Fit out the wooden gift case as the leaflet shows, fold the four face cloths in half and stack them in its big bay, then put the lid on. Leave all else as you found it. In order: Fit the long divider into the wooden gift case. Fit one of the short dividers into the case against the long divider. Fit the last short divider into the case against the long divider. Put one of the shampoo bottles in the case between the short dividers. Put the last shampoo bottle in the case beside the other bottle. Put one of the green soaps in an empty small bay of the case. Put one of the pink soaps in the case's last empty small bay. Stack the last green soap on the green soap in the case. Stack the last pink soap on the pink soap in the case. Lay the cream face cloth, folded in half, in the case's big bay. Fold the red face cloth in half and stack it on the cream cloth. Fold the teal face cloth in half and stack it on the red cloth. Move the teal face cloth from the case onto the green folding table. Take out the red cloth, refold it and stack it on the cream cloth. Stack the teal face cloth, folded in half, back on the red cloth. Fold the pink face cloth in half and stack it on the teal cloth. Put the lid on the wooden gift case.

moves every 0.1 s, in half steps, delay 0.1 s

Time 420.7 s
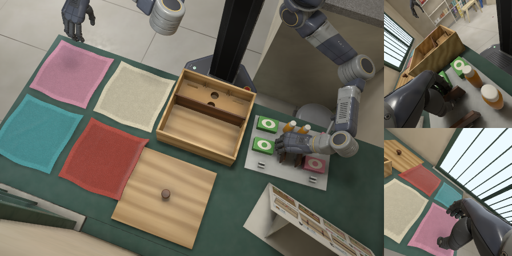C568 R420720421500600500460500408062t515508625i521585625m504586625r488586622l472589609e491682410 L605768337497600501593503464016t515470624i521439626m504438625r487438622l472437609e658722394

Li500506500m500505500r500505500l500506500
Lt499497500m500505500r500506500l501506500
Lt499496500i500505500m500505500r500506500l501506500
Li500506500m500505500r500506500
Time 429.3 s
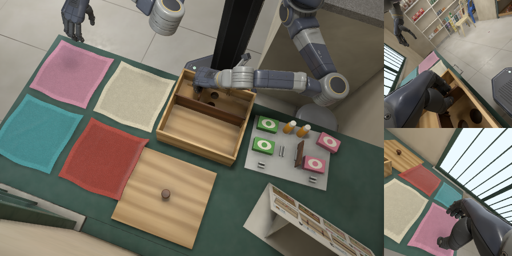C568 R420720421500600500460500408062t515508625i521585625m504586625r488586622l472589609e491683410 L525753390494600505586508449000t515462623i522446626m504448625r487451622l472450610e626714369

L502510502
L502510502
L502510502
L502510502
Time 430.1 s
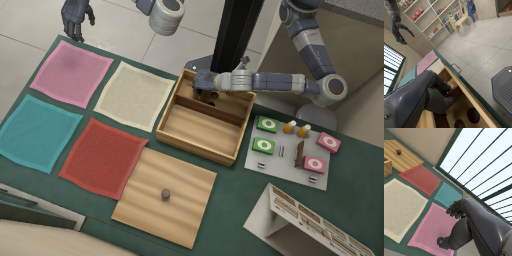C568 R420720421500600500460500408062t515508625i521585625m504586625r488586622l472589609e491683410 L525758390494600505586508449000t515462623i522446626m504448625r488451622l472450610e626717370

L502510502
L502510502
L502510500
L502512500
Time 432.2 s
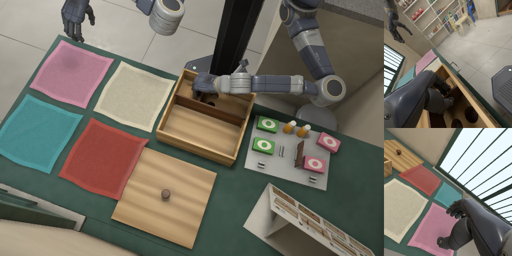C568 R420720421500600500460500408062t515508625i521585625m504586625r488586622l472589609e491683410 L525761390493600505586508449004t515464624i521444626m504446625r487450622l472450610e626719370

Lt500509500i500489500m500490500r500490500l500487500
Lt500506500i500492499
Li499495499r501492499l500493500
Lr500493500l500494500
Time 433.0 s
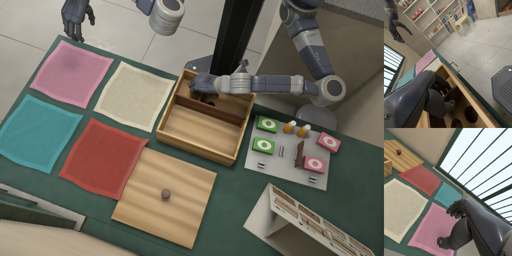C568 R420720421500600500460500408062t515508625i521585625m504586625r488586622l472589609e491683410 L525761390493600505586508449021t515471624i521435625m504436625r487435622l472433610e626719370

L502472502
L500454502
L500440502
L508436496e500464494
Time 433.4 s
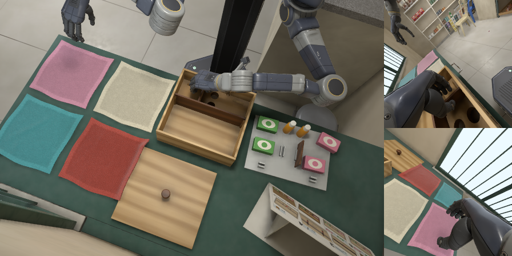C568 R420720421500600500460500408062t515508625i521585625m504586625r488586622l472589609e491683410 L525754390493600505586508449021t515471624i521435625m504435625r487435622l472433610e626715369

L520442488
L540458477
L561476465500498498500
L575490458e561504527
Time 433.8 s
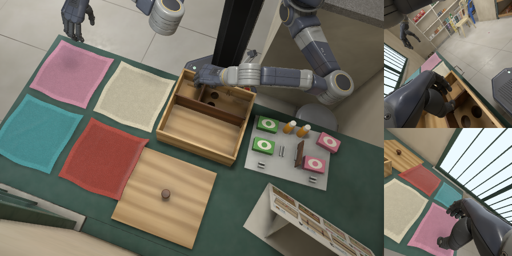C568 R420720421500600500460500408062t515508625i521585625m504586625r488586622l472589609e491683410 L531743386493600505586508449021t515471624i521435625m504435625r487435622l472433610e632711371

L579498454498498498500e561502531
L581500452498496498500e555504533
L581500454e551508535
L581500454500498498500e543508533
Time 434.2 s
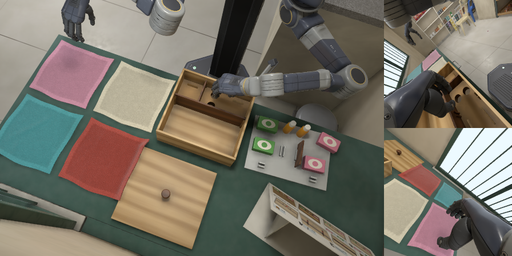C568 R420720421500600500460500408062t515508625i521585625m504586625r488586622l472589609e491683410 L549743376494600504587507451021t515471624i521435625m504435625r487435622l472433610e646712379

L579502452498498496500e539504531
L579502452e537502531
L581500452500498498500e531500529
L581500452500496498500e526498525
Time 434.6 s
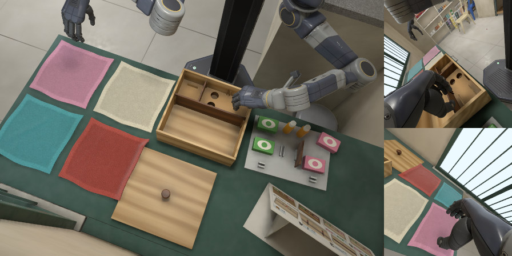C568 R420720421500600500460500408062t515508625i521585625m504586625r488586622l472589609e491683410 L566743365495600503588506452021t515471624i521435625m504435625r487435622l472433610e654713386

L579500454498496498500e522494520
L579500454498498496500
L581498452498498496500
L581498452e510492510
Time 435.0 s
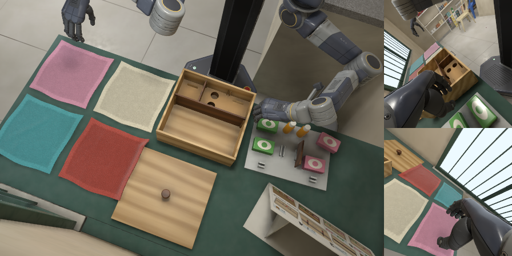C568 R420720421500600500460500408062t515508625i521585625m504586625r488586622l472589609e491683410 L584744354496600502589504455021t515471624i521435625m504435625r487435622l472433610e659713391

L579500454498496498500e508486506
L579500454e504488502
L579500454498498498500e500484496
L573506455498498498500
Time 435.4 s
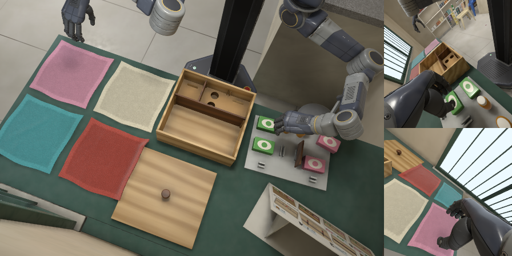C568 R420720421500600500460500408062t515508625i521585625m504586625r488586622l472589609e491683410 L602744343497600501590503457021t515471624i521435625m504435625r487435622l472433610e660710392

L565514461500498496500
L551528471500498496500
L538540479
L526550487e496512500
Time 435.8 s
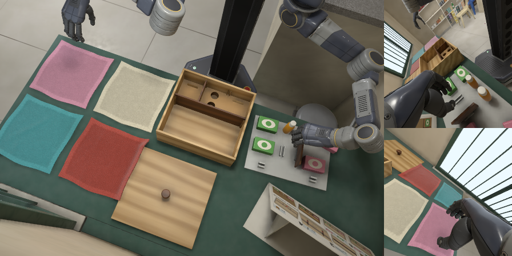C568 R420720421500600500460500408062t515508625i521585625m504586625r488586622l472589609e491683410 L615749335498600501591502458021t515471624i521435625m504435625r487435622l472433610e659711391

L516556492498500500500
L508556498
L504552500
L504546500
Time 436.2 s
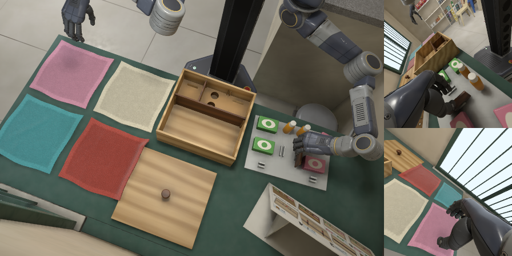C568 R420720421500600500460500408062t515508625i521585625m504586625r488586622l472589609e491683410 L619761333498600501591502458021t515471624i521435625m504435625r487435622l472433610e658716391

L502536500
L502522500
L500508502
hold
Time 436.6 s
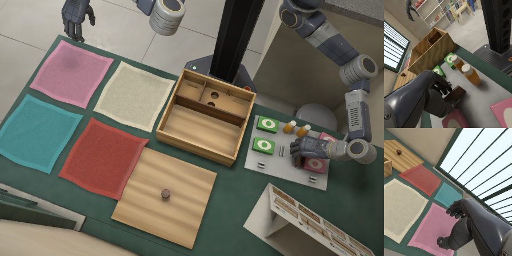C568 R420720421500600500460500408062t515508625i521585625m504586625r488586622l472589609e491683410 L619768332498600501591502458021t515471624i521435625m504435625r487435622l472433610e658719391

hold
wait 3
L498496504
hold
hold
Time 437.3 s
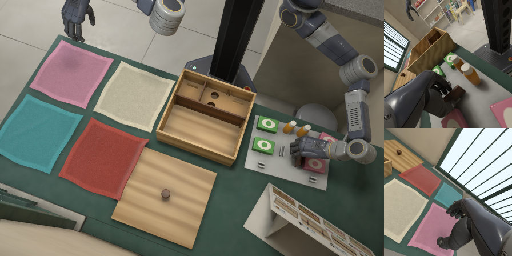C568 R420720421500600500460500408062t515508625i521585625m504586625r488586622l472589609e491683410 L619768333498600501591502458021t515471624i521435625m504435625r487435622l472433610e658719391

Lr500501500l500502500
Lt500496500i500504500m500504500r500505500l500506500
hold
Li500504500m500504500r500505500l500506500
Lt500497500i500504500m500504500r500505500l500506500
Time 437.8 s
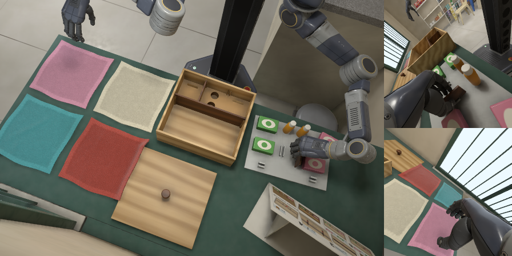C568 R420720421500600500460500408062t515508625i521585625m504586625r488586622l472589609e491683410 L619768333498600501591502458015t515468624i521438625m504439625r487439622l472438610e658719391

Li500504500m500504500r500505500l500506500
Lt500498500i500504500m500504500r500505500l501506499
Lt500497500i500505500m500504500r500505500
Li500505500m500504500r500505500
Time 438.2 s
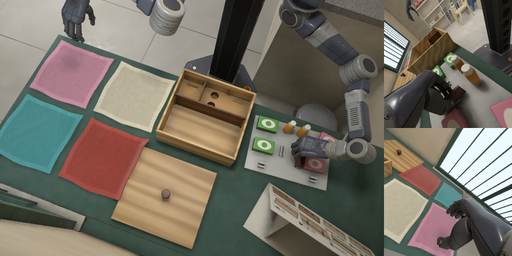C568 R420720421500600500460500408062t515508625i521585625m504586625r488586622l472589609e491683410 L619768333498600501591502458008t515466624i521443625m504443625r487445622l472446609e658719391

Lt500497500i500505500m500504500l500501500
Lt500501500i500500499m500504500
Lt500492498i499505498m500501500r500502500l500502500
Lt502478491i499512494m500503497
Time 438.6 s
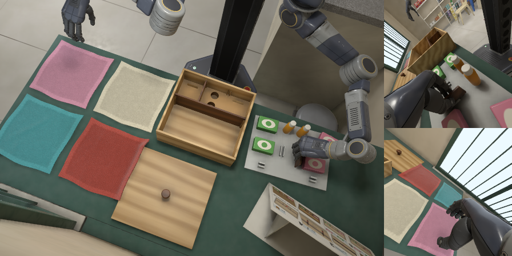C568 R420720421500600500460500408062t515508625i521585625m504586625r488586622l472589609e491683410 L619767333498600501591502458004t515466624i521445625m504448625r487449622l473447609e658719391

Lt504466483i499518492m501507495
Lt504467483i499519491m501508495r501506497
Li499521491m501509496r502507497
Li502521490
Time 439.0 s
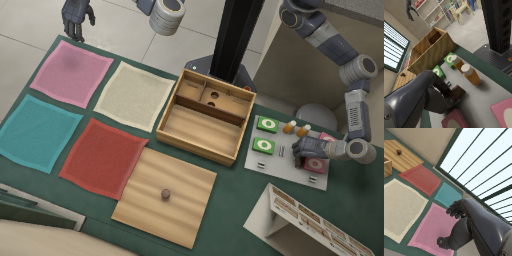C568 R420720421500600500460500408062t515508625i521585625m504586625r488586622l472589609e491683410 L619768333498600501591502458000t516461623i517446625m504447624r487450622l473449609e658719391

hold
L500498502
hold
L500490502
L500478502e502482496
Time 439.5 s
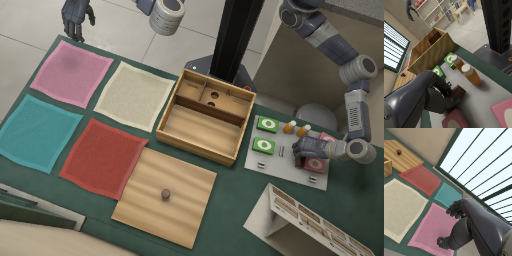C568 R420720421500600500460500408062t515508625i521585625m504586625r488586622l472589609e491683410 L619767333498600501591502458000t517462623i521446625m505448624r488451622l473449609e658719391

L500464502
L500452504
L494444506
L488442508
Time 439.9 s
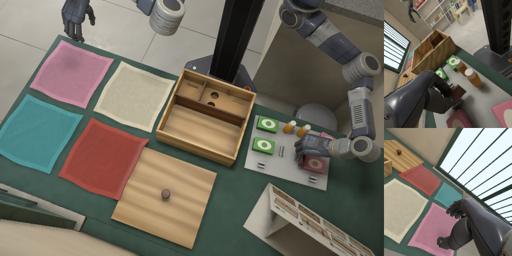C568 R420720421500600500460500408062t515508625i521585625m504586625r488586622l472589609e491683410 L619759333498600501591502458000t517462623i521446625m505448624r488452621l473449609e659714391

L478442514
L466440521e504476500
L453444529e506474502
L447450535t501468483i498520490m500507496
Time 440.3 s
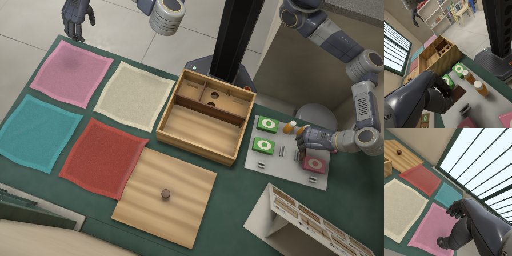C568 R420720421500600500460500408062t515508625i521585625m504586625r488586622l472589609e491683410 L613747336499600501591502458000t517462623i521446625m505448624r488452621l473449609e660709391

L443460541
L439470545500502500500
L435482549e498502498
L433492551500504500500e498502498
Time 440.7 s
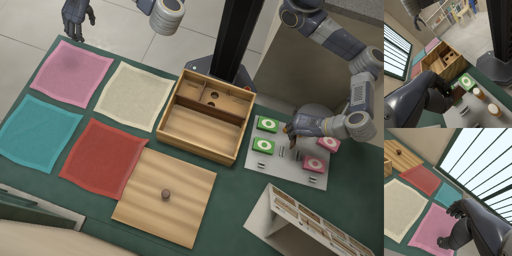C568 R420720421500600500460500408062t515508625i521585625m504586625r488586622l472589609e491683410 L601739344499600500590501457000t517462623i523446625m504448624r488451622l473449609e661708392

L433498553500504500500e494506494
L431500553500504502500e492508492
L431498553500504502500e490508490
L433500555502504500500e484504484
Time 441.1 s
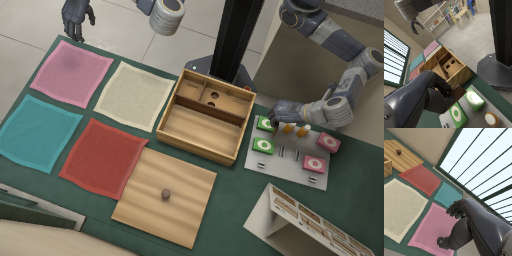C568 R420720421500600500460500408062t515508625i521585625m504586625r488586622l472589609e491683410 L586739355499600500589501455000t517462623i523446625m504449624r488451622l473449609e659709391

L433500555500504500500e486500484
L433500553500504502500t500468484e478500478
L433498553500504502500e476500476
L435498553500504502500e473494473
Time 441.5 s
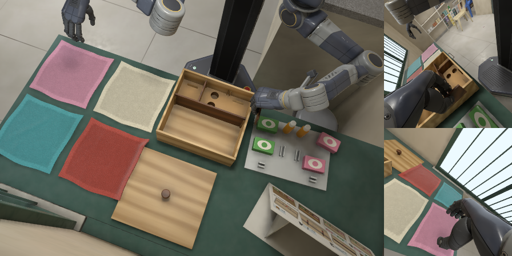C568 R420720421500600500460500408062t515508625i521585625m504586625r488586622l472589609e491683410 L571739367499600501588501452000t517462623i523446625m504449624r488451622l473449609e655709386

L437500549
L439504545500502500500
L445510539500502500500
L451514531e470502477
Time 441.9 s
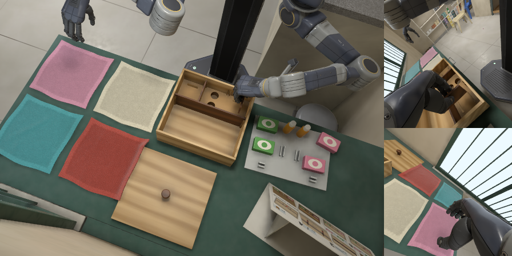C568 R420720421500600500460500408062t515508625i521585625m504586625r488586622l472589609e491683410 L557739377499600501586501450000t517462623i523446625m504449624r488451622l473449609e648708380

L460514523e474502481
L468512519e474502483
L480508512e484502490
L492502506e494500496
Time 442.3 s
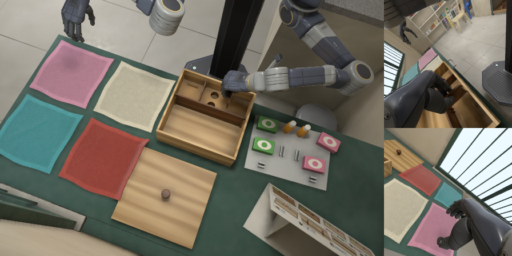C568 R420720421500600500460500408062t515508625i521585625m504586625r488586622l472589609e491683410 L549742381499600501586501450000t517462623i523446625m504449624r488451622l473449609e644708377

hold
Lt499468484m500506497
hold
hold
hold
